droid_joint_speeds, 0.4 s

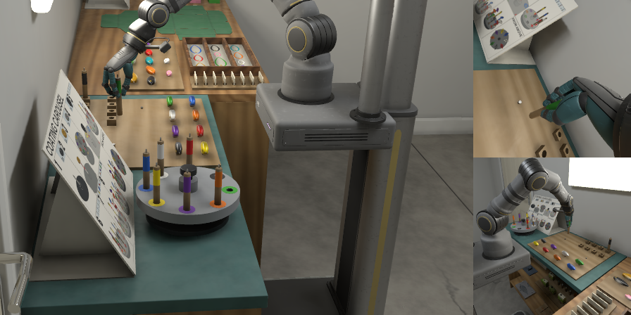R joints 56 43 62 106 -42 23 -5, 546 12 139, 1 -1 -100, 89 45 0, 7, tips 13 28 104, 20 45 105, 5 49 106. Torso joints 582. Base. Camera 529 1759 785, -15 -89 -43, -99 14 5

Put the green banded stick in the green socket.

[0.11, -0.11, 0.47, 0.39, 0.11, 0.05, -0.19, 1.00, -0.002, 0.003, 0.000, 0.000, 0.000, 0.000, 0.000, 0.000, 0.000, 0.000, 0.000, 0.000, 0.000]
